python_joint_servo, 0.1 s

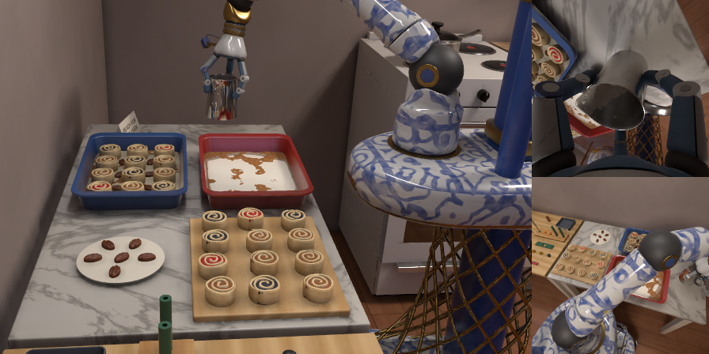R joints 41 51 -17 68 30 69 98, 473 -403 144, 17 19 -97, -94 -27 -22, 71, tips 0 -46 146, 39 22 146, -35 21 146. Torso joints 552. Base. Camera 605 1214 631, -14 -90 -41, -99 14 5
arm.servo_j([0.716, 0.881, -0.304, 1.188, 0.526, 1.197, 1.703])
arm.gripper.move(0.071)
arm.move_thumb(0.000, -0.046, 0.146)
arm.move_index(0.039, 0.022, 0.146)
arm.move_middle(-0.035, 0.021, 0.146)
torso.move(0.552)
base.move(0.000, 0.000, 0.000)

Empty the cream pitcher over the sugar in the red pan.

arm.servo_j([0.721, 0.937, -0.292, 1.204, 0.547, 1.130, 1.680])
arm.gripper.move(0.057)
arm.move_thumb(-0.001, -0.019, 0.139)
arm.move_index(0.009, 0.004, 0.135)
arm.move_middle(0.000, -0.002, 0.129)
